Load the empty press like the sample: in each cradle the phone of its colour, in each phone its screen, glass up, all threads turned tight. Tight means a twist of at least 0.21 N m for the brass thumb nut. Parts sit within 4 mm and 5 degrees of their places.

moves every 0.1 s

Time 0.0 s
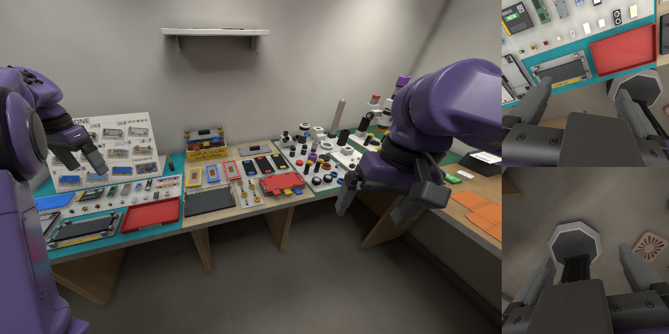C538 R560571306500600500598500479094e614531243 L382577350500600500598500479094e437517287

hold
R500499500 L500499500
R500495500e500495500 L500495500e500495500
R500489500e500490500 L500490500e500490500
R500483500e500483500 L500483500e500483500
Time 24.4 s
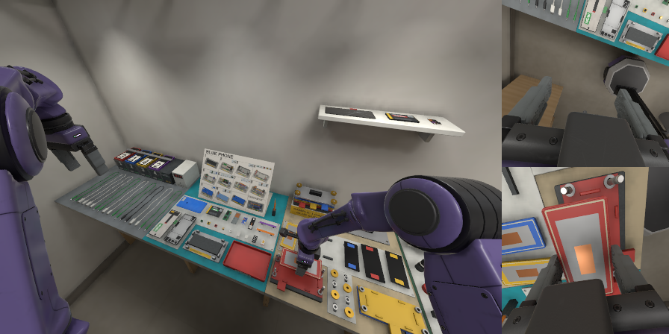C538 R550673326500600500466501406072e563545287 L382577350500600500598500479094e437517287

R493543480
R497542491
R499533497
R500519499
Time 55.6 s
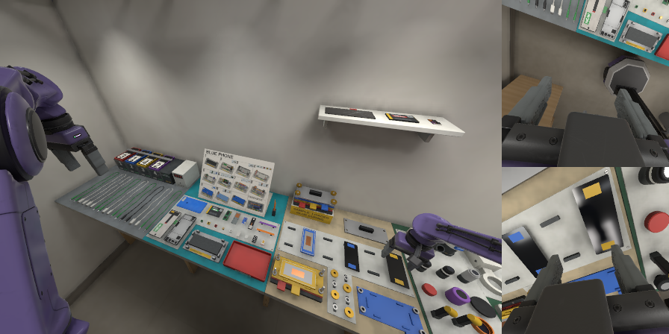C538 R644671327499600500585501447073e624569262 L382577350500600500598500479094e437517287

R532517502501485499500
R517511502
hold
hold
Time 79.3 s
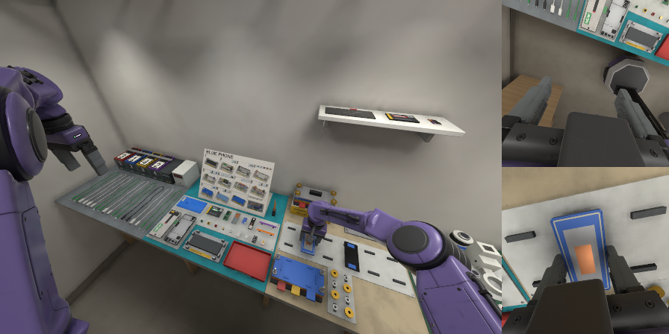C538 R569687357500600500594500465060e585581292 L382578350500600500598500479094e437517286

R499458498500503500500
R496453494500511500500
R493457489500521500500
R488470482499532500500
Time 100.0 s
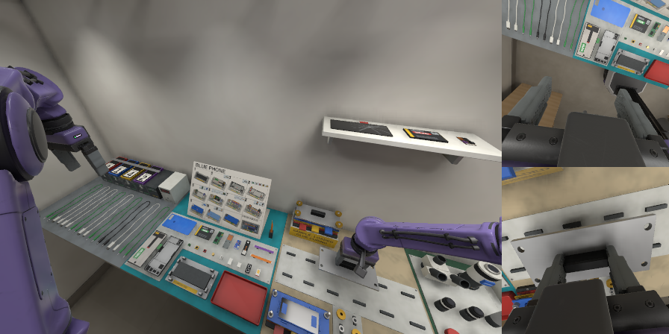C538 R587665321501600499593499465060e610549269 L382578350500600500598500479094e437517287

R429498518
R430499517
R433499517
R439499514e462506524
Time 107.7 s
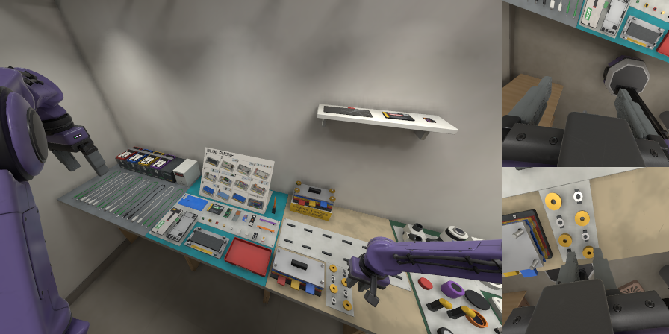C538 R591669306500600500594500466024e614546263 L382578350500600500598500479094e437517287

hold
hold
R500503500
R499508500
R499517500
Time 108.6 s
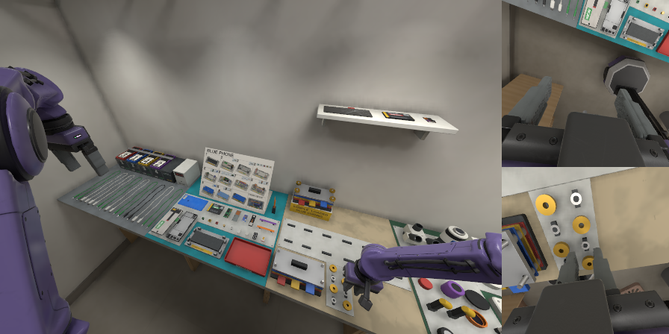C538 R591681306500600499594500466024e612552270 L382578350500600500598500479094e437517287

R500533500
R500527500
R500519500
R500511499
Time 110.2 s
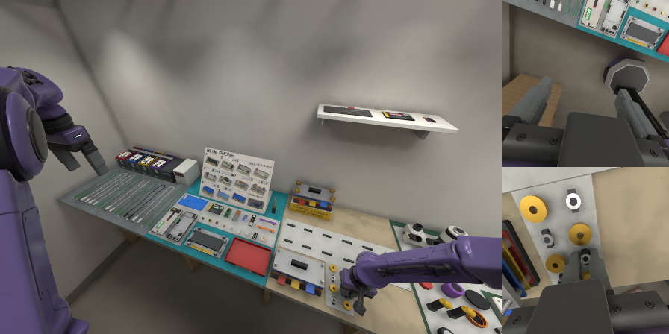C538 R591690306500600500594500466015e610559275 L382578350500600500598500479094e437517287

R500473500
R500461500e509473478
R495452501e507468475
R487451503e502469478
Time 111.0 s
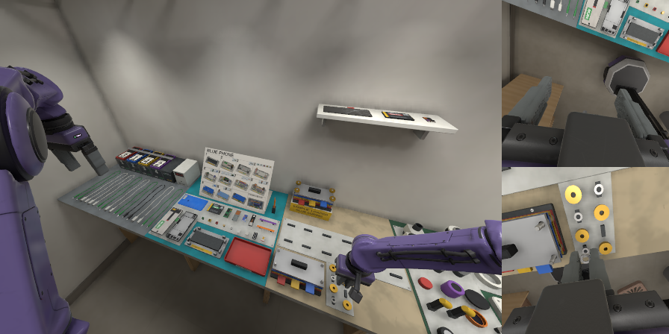C538 R579669309500600501594500466015e606544271 L382577350500600500598500479094e437517287

R456499508e471498521
R469500505e479500515
R483500503e489500507
Re496500503
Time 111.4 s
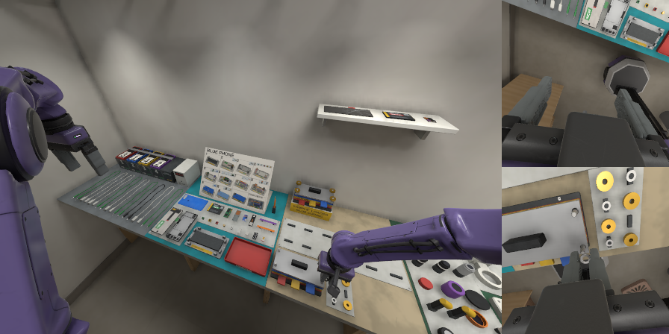C538 R568669311501600500594500466015e598544276 L382578350500600500598500479094e437517287

R498500500
hold
hold
R500505500
R500511500
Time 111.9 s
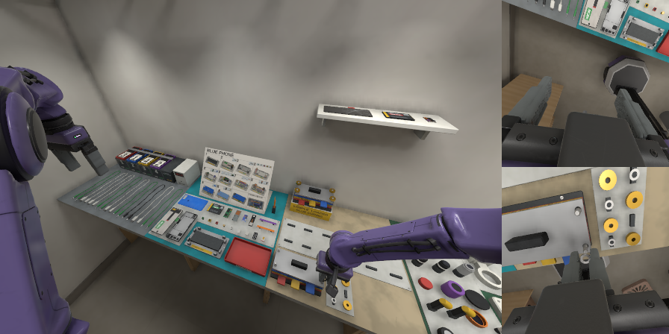C538 R567669311500600500594500466015e597544277 L382578350500600500598500479094e437517287

R500516500
R500518500
R500518500
R500517500e496513509
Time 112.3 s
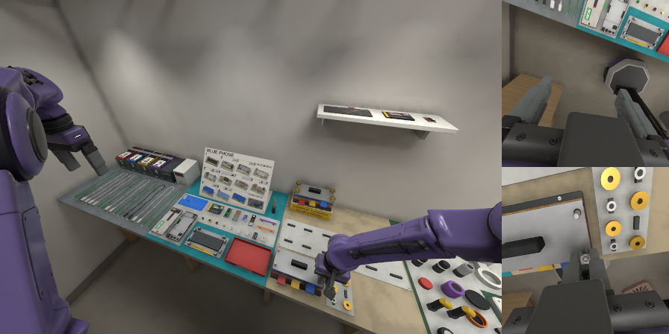C538 R567675311500600500594500466015e595547280 L382578350500600500598500479094e437517287

R500511500e498509506
R500506500500501500509e500505503
Re500501501
hold
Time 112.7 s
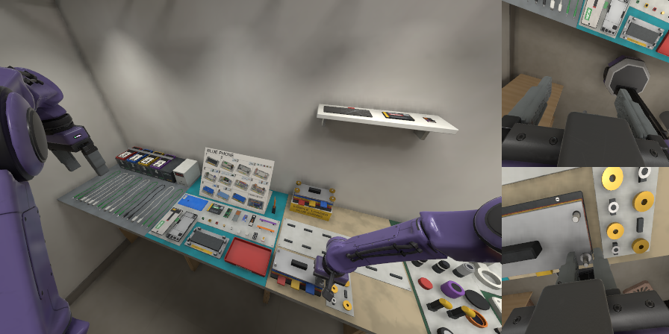C538 R567678311500600500594500465024e595550281 L382578350500600500598500479094e437517287

hold
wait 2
R500494500
R501487500
R503476501
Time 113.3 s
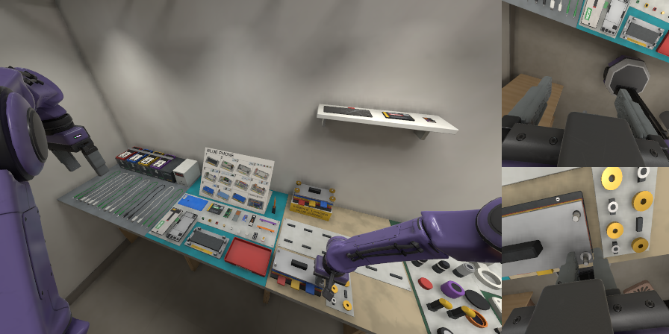C538 R567677311500600500594500465024e595549281 L382578350500600500598500479094e437517287

R507469503
R520473508e523490478
R534484514e530501479
R549495520e535513481
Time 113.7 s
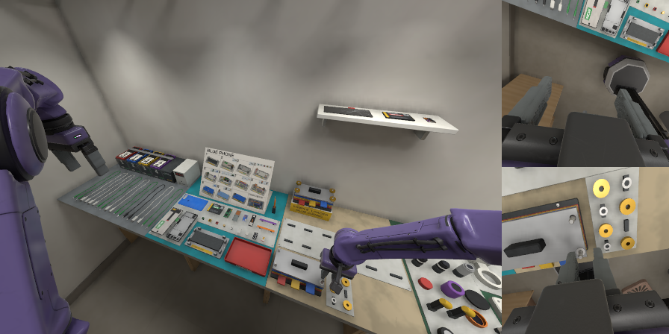C538 R572668313500600500594500465024e602545274 L382578350500600500598500479094e437517287

R558502523500499500500e534519483
R559504523e530521485
R555504521e525520487
R542503517
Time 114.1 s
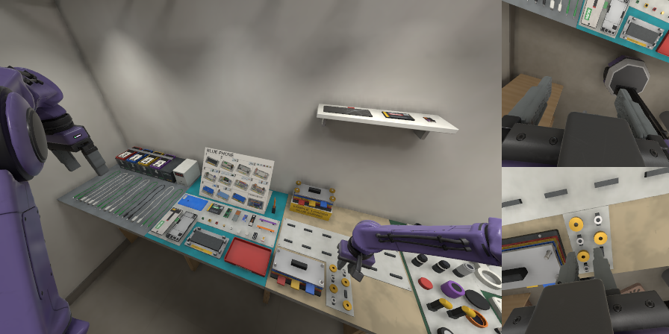C538 R590669321500600500594500466024e612551269 L382578350500600500598500479094e436517287

R530502512
hold
R508500503
hold
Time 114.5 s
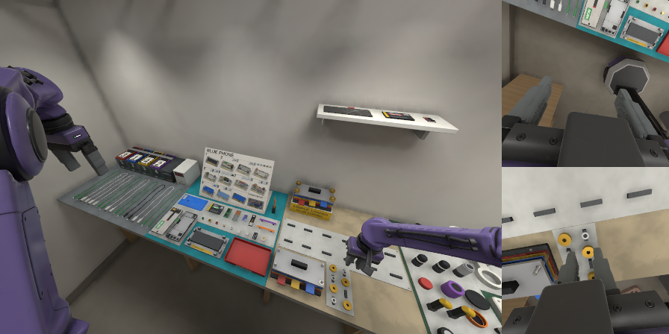C538 R597669324500600500594500466024e615554268 L382578350500600500598500479094e437517287

R501500500
hold
hold
R500504500
R500509500
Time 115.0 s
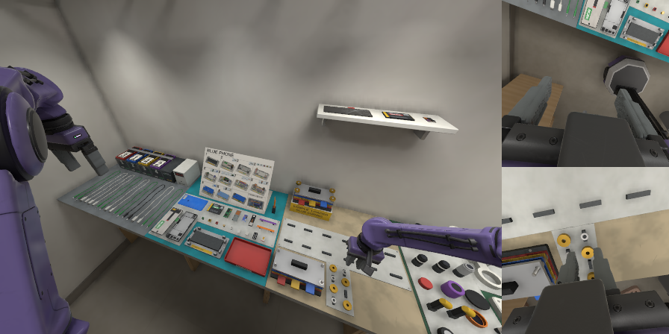C538 R598669324500600500594500466024e615554268 L382578350500600500598500479094e437517287

R500517501
R499525501
R499532501
R500535500e497524513
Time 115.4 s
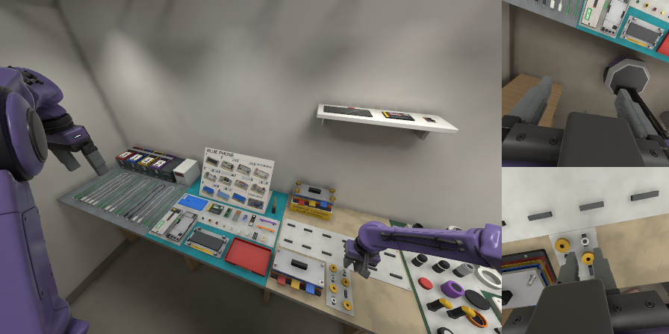C538 R598676324500600500594500466024e613558271 L382578350500600500598500479094e437517287

R500536500
R500533500
R500527500
R500519500
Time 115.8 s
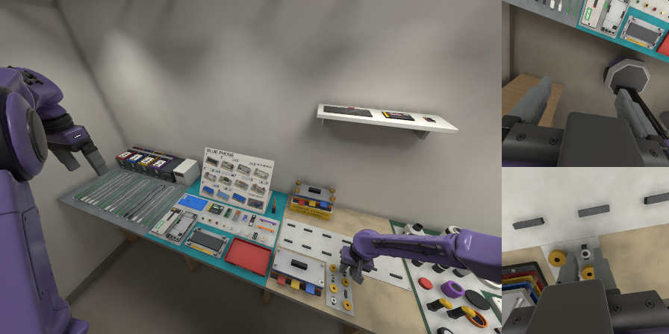C538 R598687324500600500594500466024e612566275 L382578350500600500598500479094e437517287

R500511500
hold
hold
hold
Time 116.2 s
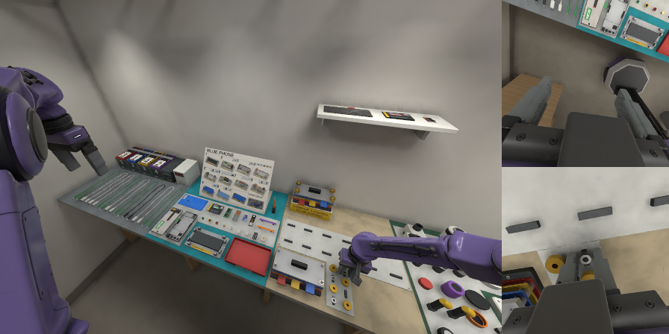C538 R598690324500600500594500466024e611568276 L382578350500600500598500479094e437517287

R500500500500500500489
hold
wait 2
R500500499500500500497
hold
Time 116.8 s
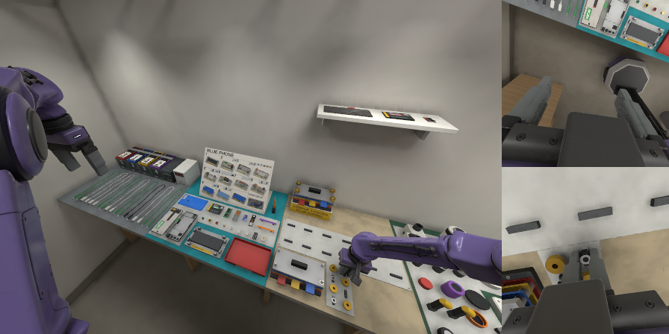C538 R598690324500600500594500466015e611568276 L382578350500600500598500479094e437517287

hold
hold
R500494500
R500486500
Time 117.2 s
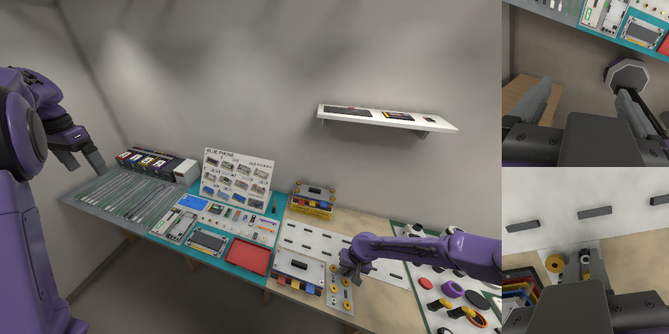C538 R598690324500600500594500466015e611567276 L382578350500600500598500479094e437517287

R500472500
R499459500e507474485
R494451500e506469483
R485451500e501469486
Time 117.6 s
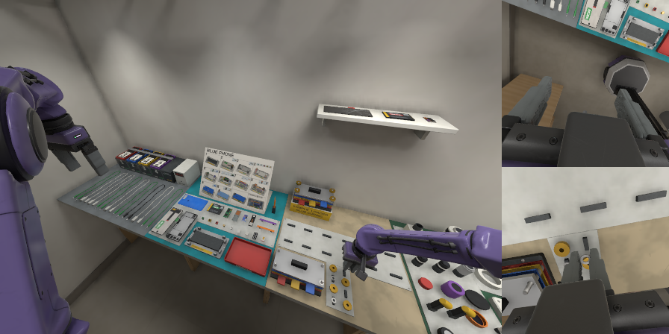C538 R597677324500600501594500466015e613560272 L382578350500600500598500479094e437517287

R468464502e489474499
R453478503e478481511
R444491503e471487520
R444497503e469491521
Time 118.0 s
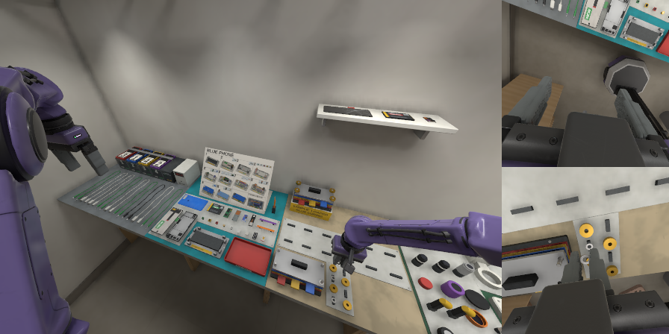C538 R583669325500600501594500466015e608552273 L382578350500600500598500479094e437517287

R455499502e474495518
R468500500e482497512
R483500500
hold
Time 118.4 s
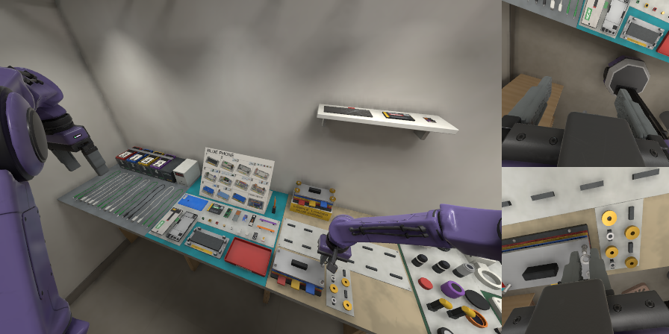C538 R572669325500600500594500466015e601551278 L382578350500600500598500479094e437517287

hold
hold
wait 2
R500505500
R500510500
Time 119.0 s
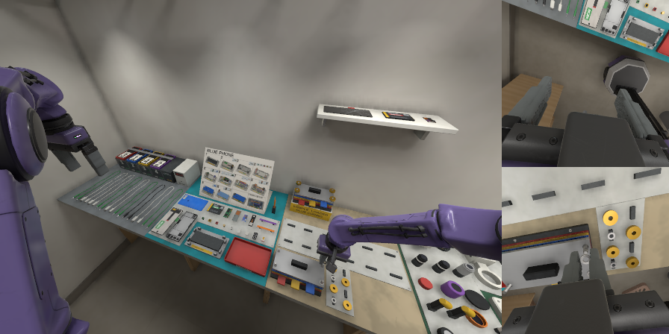C538 R572670325500600500594500466015e601551279 L382578350500600500598500479094e437517287

R499515500500501500500
R499517500
R499518499
R500516500
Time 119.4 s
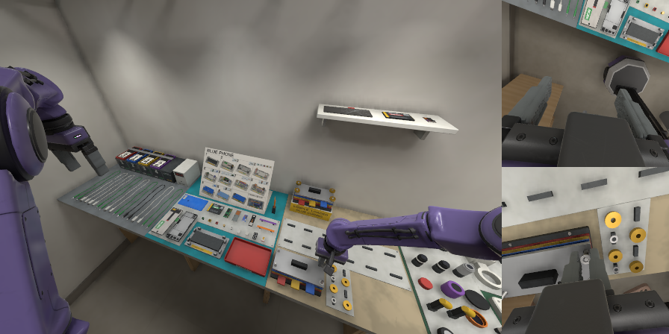C538 R572675325500600500594500465016e599554281 L382578350500600500598500479094e437517287

R500512500
R500507500500500500509
hold
hold
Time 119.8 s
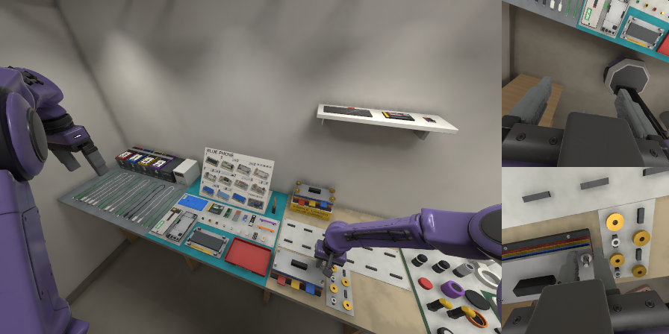C538 R572678325500600500594500465024e598556282 L382578350500600500598500479094e437517287

hold
hold
hold
R500493500
R501485500
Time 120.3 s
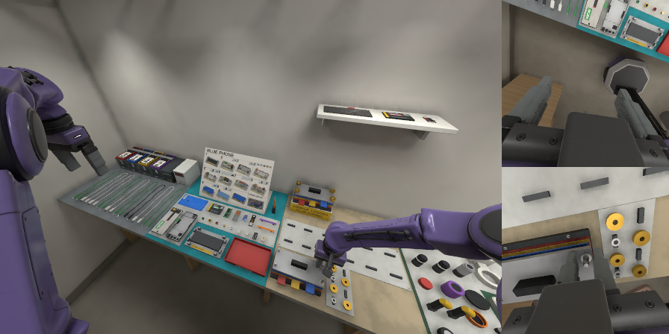C538 R572678325500600500594500465024e598556282 L382578350500600500598500479094e437517287

R504475498e509484487
R509469495e513481482
R520476489e520485478
R530488483500499500500
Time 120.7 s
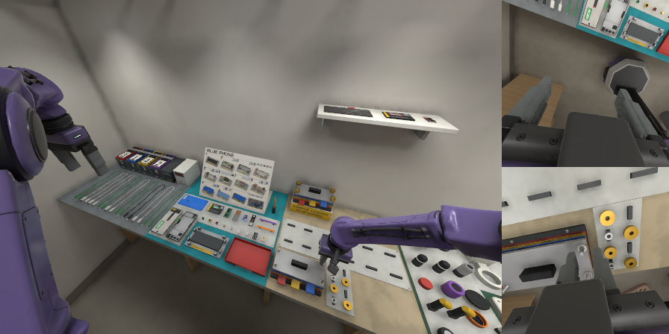C538 R575669324500600501594500465024e602550277 L382578350500600500598500479094e437517287

R532499482
R527503485
R516503491
hold
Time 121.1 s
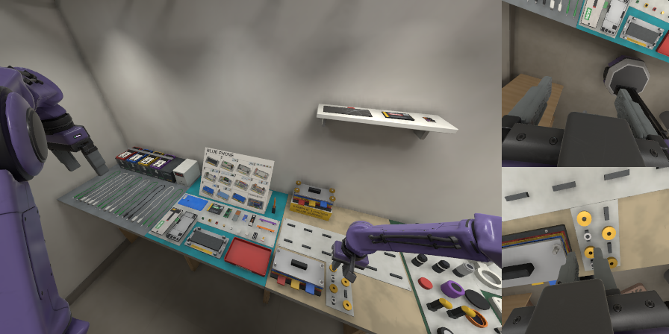C538 R583669319500600501594500466024e608549272 L382577350500600500598500479094e436517287

hold
hold
hold
hold
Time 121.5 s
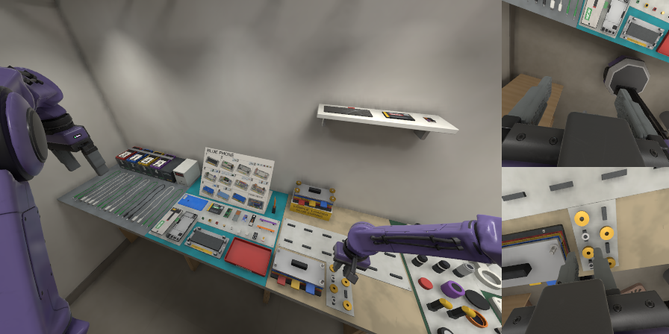C538 R584669319500600501594500466024e608549271 L382578350500600500598500479094e437517287

R501504500
R500509500
R500518500
R500525500
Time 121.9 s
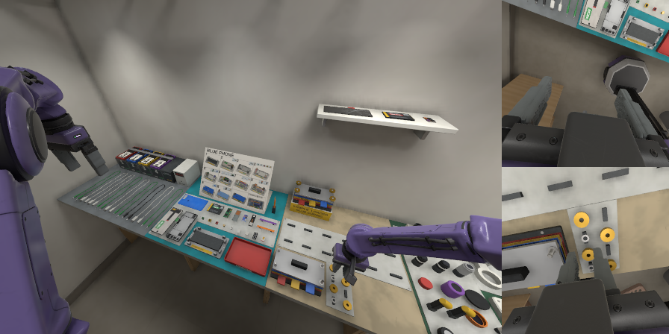C538 R584673319500600500594500466024e608550273 L382578350500600500598500479094e437517287

R501532500e498522513
R501535500
R501535500
R500533500
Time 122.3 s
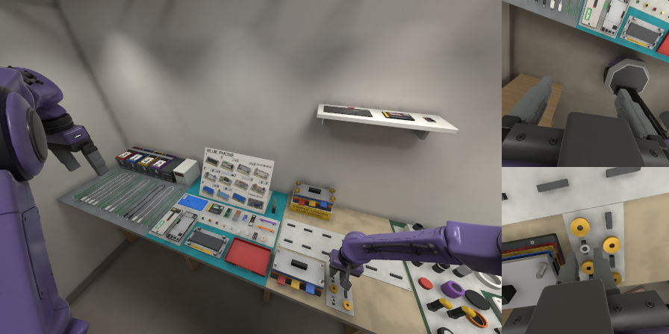C538 R584684319500600500594500466024e606558277 L382578350500600500598500479094e437517287

R500527500500500500500
R500520500
hold
R500505500
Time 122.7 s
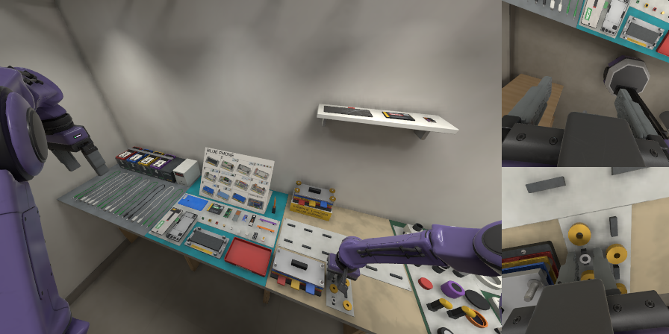C538 R584690319500600500594500466024e605563280 L382578350500600500598500479094e437517287

hold
hold
hold
R500500500500500500489
hold
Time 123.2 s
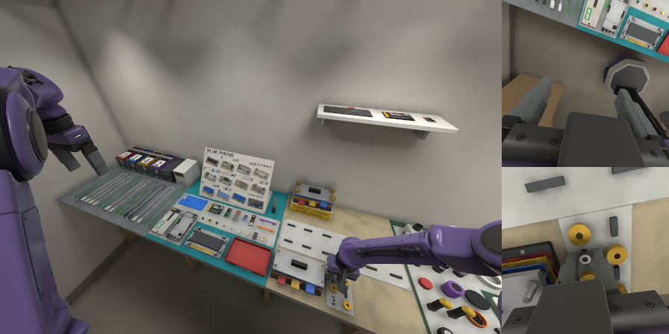C538 R584690319500600500594500466023e605563281 L382578350500600500598500479094e437517287

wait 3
R500500500500500500497
hold
hold
R500493500
R500483500
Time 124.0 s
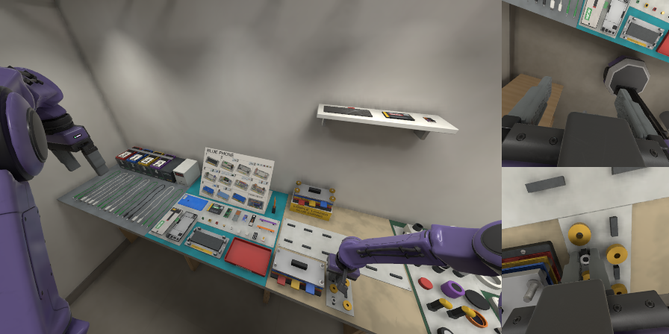C538 R584690319500600500594500466015e605563281 L382578350500600500598500479094e437517287

R500466500e508477486
R498453500e510469480
R489448504
R476454509
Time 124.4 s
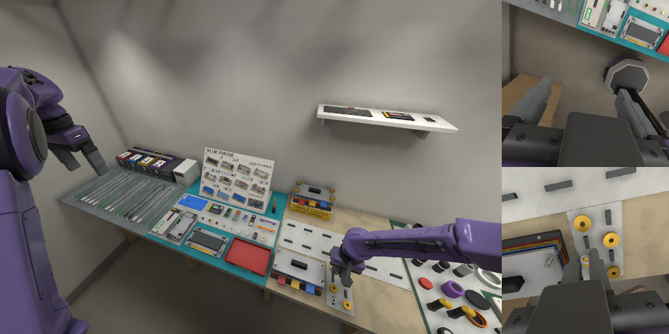C538 R584677319500600501594500466015e607554276 L382578350500600500598500479094e437517287

R458469516
R444484523e467495521
R434494527e460504528
R431498528e457510529
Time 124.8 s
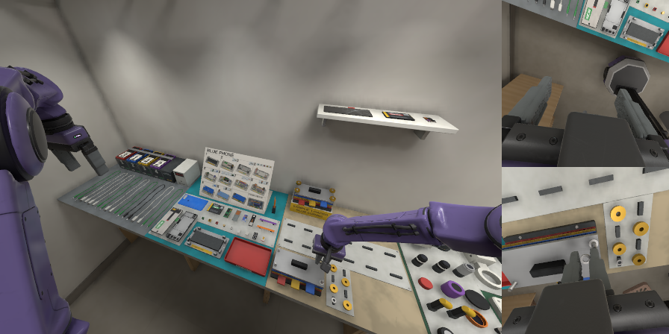C538 R565669327501600500594499466015e598550280 L382578350500600500598500479094e437517287

R429500528e454513528
R430500527
R432500526
R438500525
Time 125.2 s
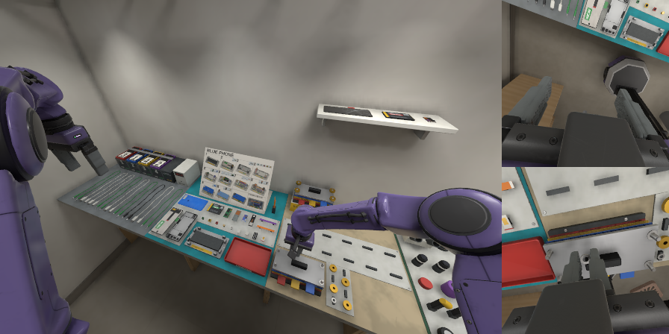C538 R546669335501600500594499466015e583555289 L382578350500600500598500479094e437517287

R450500520
R465500514
R481499507
R491500503e497505502
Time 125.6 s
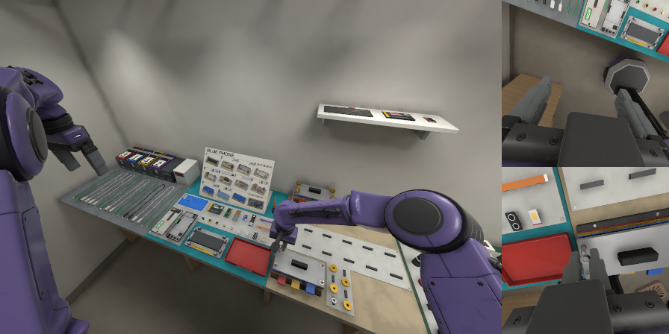C538 R532669340501600500594499466015e573559292 L382578350500600500598500479094e437517287

hold
hold
hold
hold
R500505500500501500500
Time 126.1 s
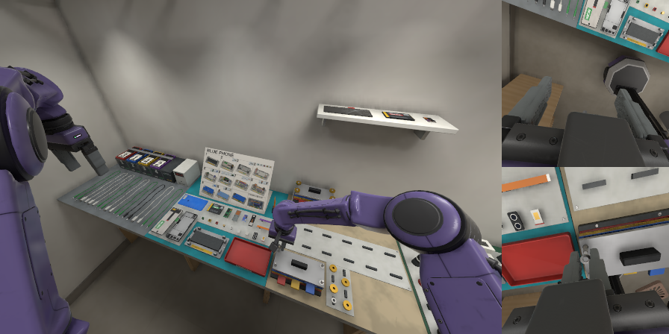C538 R531670340500600500594500466015e573559292 L382578350500600500598500479094e437517287

R500510500
R500515500
R501517499
R501517500
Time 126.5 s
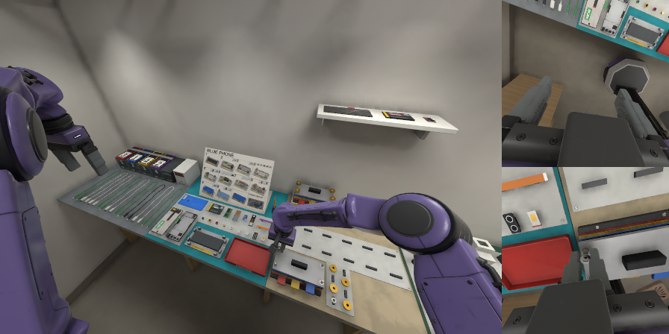C538 R531673340500600500594500465015e572562293 L382578350500600500598500479094e437517287

R500516500
R500512500
R500506500500500500509
hold
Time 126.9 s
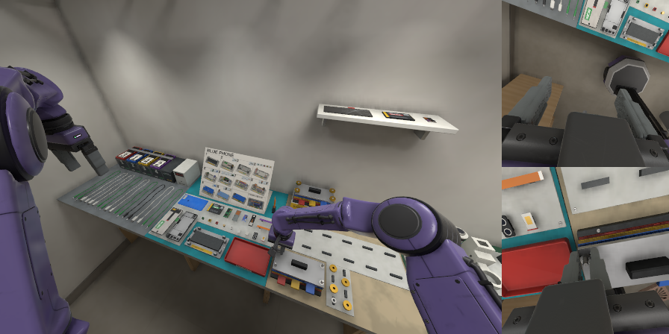C538 R531678340500600500594500465016e571565294 L382578350500600500598500479094e437517287

hold
hold
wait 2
R500494500
R501486500
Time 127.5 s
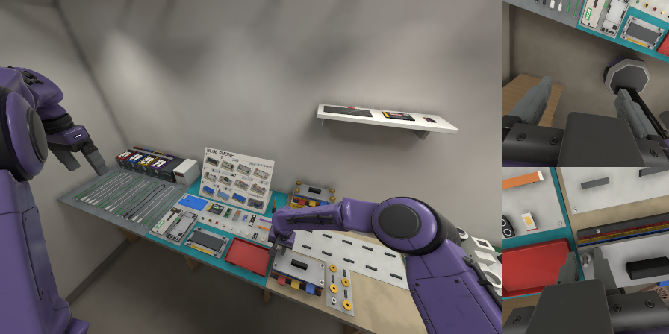C538 R531678340500600500594500465024e571565294 L382578350500600500598500479094e437517287

R503475497
R508468493e514474491
R520473482e523471487
R534483471e531472484
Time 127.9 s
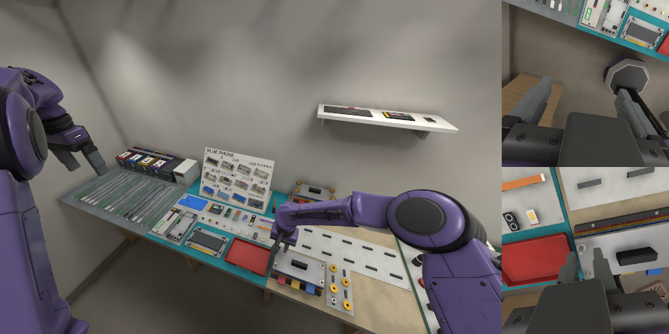C538 R533670339500600500594500465024e575557291 L382578350500600500598500479094e437517287

R545494461
R552500456
R555502453
R555503452e537480475
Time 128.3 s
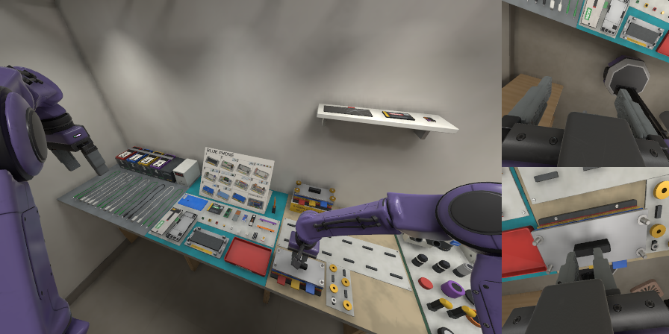C538 R549667325500600501594500465024e585548285 L382577350500600500598500479094e437517287

R555503452
R555503453499499500500
R553503455
R548503458e529489473
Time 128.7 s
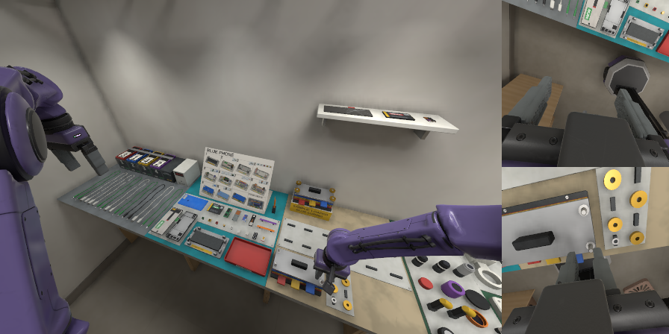C538 R567668310500600500594500466024e597542276 L382577350500600500598500479094e437517287

R537502467
R526501477
R515501487
hold
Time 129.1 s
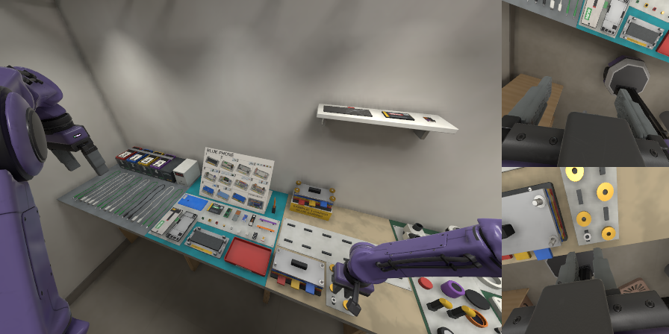C538 R577669302500600500594500466024e603540270 L382577350500600500598500479094e436517287

hold
R501500500500500500500
hold
hold
